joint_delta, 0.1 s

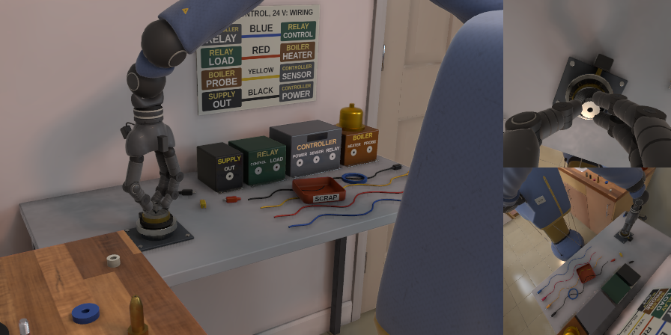R joints 129 -18 -132 88 -35 38 -86, 700 300 847, 0 0 -100, 29 -96 0, 13, tips 0 -18 176, 15 16 177, -15 20 178. Torso joints 516. Camera -313 679 1295, 80 -50 -33, -53 -85 0

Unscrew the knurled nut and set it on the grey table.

R497504510501487498410487t500517492i500488496m500484493
